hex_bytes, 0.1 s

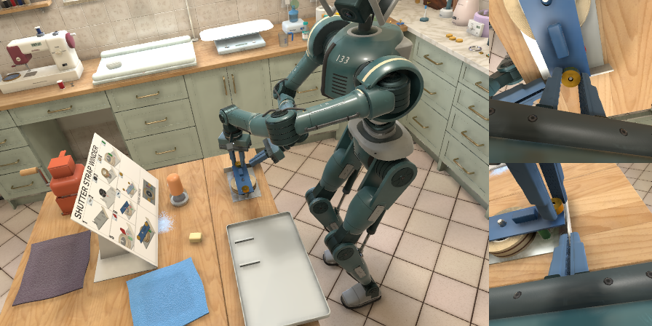R -76 857 1107, -88 45 -16, -18 0 98, 3. L -129 833 1084, 0 100 0, -95 0 32, 24. Base. Camera 880, -8 61 79, 99 13 0

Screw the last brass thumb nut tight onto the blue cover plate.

800800800800800800FFE8008008007FE801AC9DC4800800800
